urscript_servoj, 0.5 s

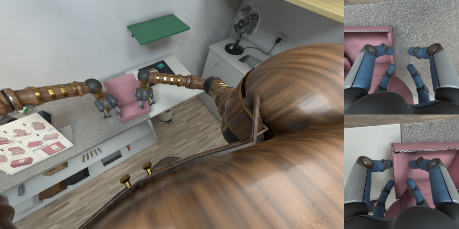R joints 45 55 -93 99 57 -82 13, 664 -110 60, 8 17 -98, 75 64 18, 62, tips 0 -45 179, 41 0 179, 0 37 179, -46 0 179. L joints 29 92 -121 96 82 -61 21, 685 135 97, 6 6 -100, -65 76 1, 56, tips 0 37 179, 38 0 179, 0 -38 179, -37 0 178. Torso joints 523. Base. Camera 91 -33 848, 41 -24 -88, -51 -86 0
servoj([0.7931, 0.9537, -1.6177, 1.7313, 0.9878, -1.4342, 0.2215]) # right
rq_move(174) # right
set_thumb([0.000, -0.045, 0.179]) # right
set_index([0.041, 0.000, 0.179]) # right
set_middle([0.000, 0.037, 0.179]) # right
set_ring([-0.046, 0.000, 0.179]) # right
servoj([0.5108, 1.5984, -2.1055, 1.6823, 1.4390, -1.0707, 0.3609]) # left
rq_move(181) # left
set_thumb([0.000, 0.037, 0.179]) # left
set_index([0.038, 0.000, 0.179]) # left
set_middle([0.000, -0.038, 0.179]) # left
set_ring([-0.037, 0.000, 0.178]) # left
set_torso([0.523])
set_base([0.000, 0.000, 0.0000])

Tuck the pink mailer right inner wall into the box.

servoj([0.6891, 0.9901, -1.6410, 1.6863, 0.9228, -1.5297, 0.3118]) # right
rq_move(190) # right
set_thumb([0.000, -0.039, 0.177]) # right
set_index([0.031, 0.000, 0.176]) # right
set_middle([0.000, 0.026, 0.176]) # right
set_ring([-0.038, 0.000, 0.177]) # right
servoj([0.4981, 1.5916, -2.1235, 1.6814, 1.4085, -1.0675, 0.3892]) # left
set_index([0.061, -0.002, 0.186]) # left
set_torso([0.522])
set_base([0.000, 0.000, -0.0001])
